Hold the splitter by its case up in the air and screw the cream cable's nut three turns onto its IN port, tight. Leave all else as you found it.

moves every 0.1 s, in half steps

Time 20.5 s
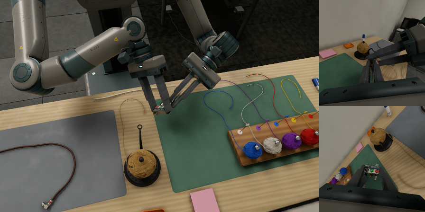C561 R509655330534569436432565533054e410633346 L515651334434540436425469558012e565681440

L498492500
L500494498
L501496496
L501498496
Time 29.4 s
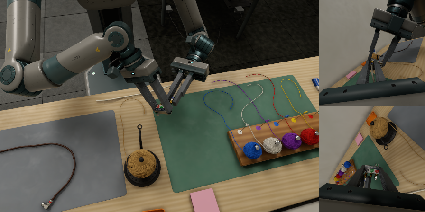C561 R510653330550574456436566539054e400636346 L516649334453507412415524547017e558693462

hold
hold
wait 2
L497498503
L499498504502498507500
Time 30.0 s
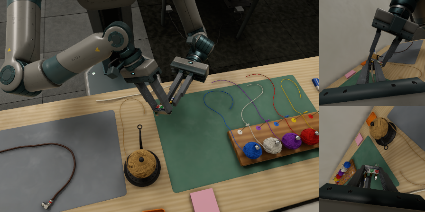C561 R510653330550575456436566539054e400636346 L516649334453507412415522547017e557693462

L499498506517496533500
L499498504533494566500
L498496501546492589500
L498498501552492601500
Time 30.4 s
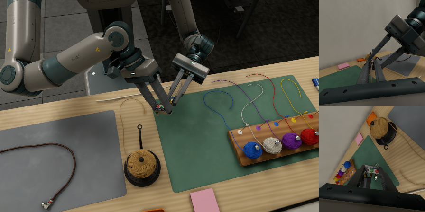C561 R510653330550575456436566539054e400636346 L516648334454507412413480544017e549697460

L498498501553492603500
L498498501553492603500
L498498501553492603500
L498498500554492601500
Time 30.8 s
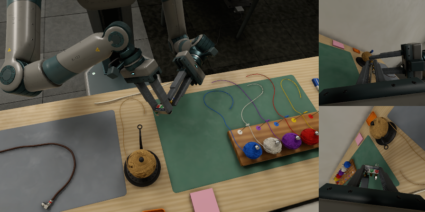C561 R510653330550575456436566539054e400636346 L516649334453507412442423525017e534701455

L500498500554490601500
L500498502551490597500
L498498501536494571500
L498498501515498530483
